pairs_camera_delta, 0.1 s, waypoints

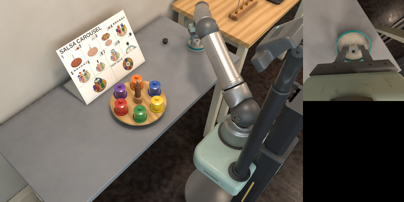R 264 -343 1795, 0 63 78, 98 -14 12, 46. Base. Camera 1203, 0 -63 -78

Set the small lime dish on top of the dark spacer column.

position x=+0 y=-1 z=-1 rotation rx=+0.0 ry=+0.3 rz=+0.4 grip=-32 | base forward=+0 left=+0 turn_left=+0.0
